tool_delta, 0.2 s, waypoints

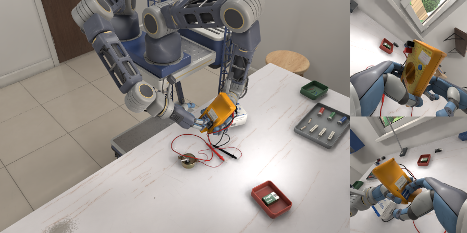R 74 653 765, 60 42 68, 58 37 -73, 56, tips 13 5 104, 20 74 106, 5 73 105, -9 34 55. L 112 667 750, -85 -4 -52, -49 -28 83, 65, tips 6 0 104, 17 -78 106, 4 -77 105, -10 -78 102. Camera 791, 0 66 76, 100 1 0

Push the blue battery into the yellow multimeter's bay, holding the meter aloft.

R501500504501500500503t500500500i501502500m500503501r500500500 L501501504500501500485t507462495i500516501m500510499r501507501
